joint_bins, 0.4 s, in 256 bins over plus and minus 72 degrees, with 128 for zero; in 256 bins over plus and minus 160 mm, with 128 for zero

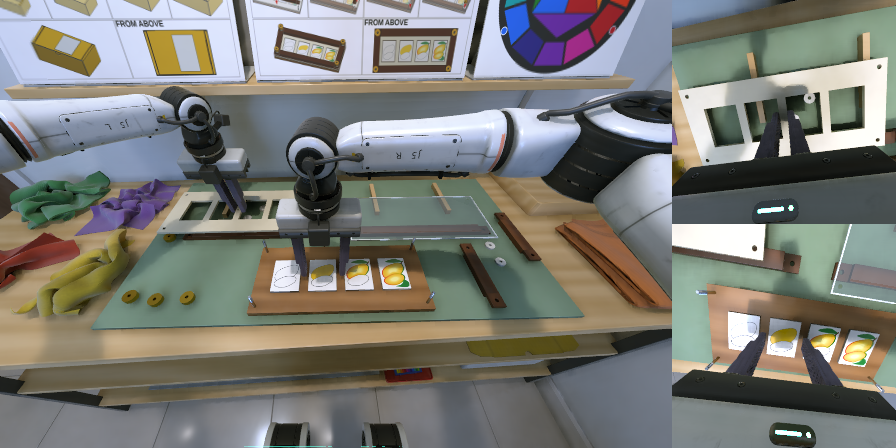R joints 98 9 -97 92 -81 84 81, 408 27 49, -3 0 -100, 3 -100 0, 67. L joints 102 36 -109 72 -82 75 36, 603 263 46, 14 1 -99, 2 -100 0, 14. Torso joints 272. Base. Head 0 46. Camera 151 0 443, 70 0 -72, 0 -100 0

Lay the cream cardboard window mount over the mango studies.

132 155 131 146 130 133 112 133 139 128 131 156 128 135 156 17 128 128 128 128 128 128
